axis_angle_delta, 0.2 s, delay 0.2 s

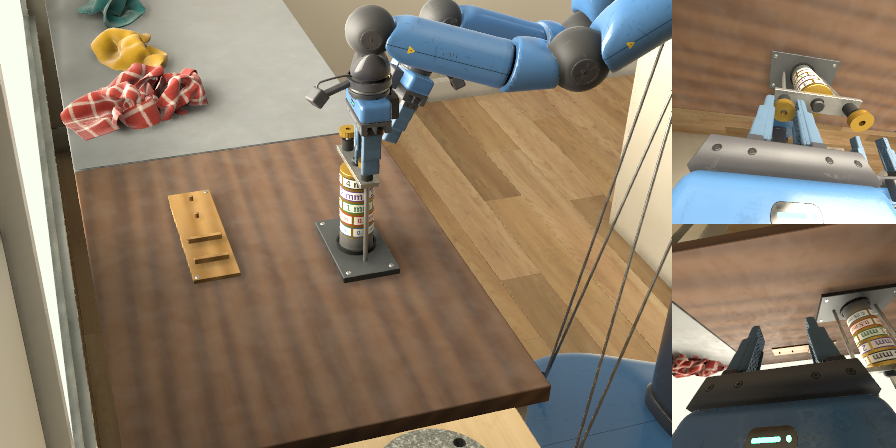R 550 -179 133, 45 3 -89, -6 100 0, 60. L 661 54 207, 0 0 -100, -4 -100 0, 28. Base. Camera 1118 1408 1028, -24 -80 -55, -96 29 0

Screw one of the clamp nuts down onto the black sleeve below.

right position: 0.0 0.0 0.0; rotation: 0.51 0.39 0.76 0.2
left position: 0.0 -0.1 0.1; rotation: 0.00 0.00 1.00 12.8; gripper: 3.8
base: 0.0 0.0 0.0
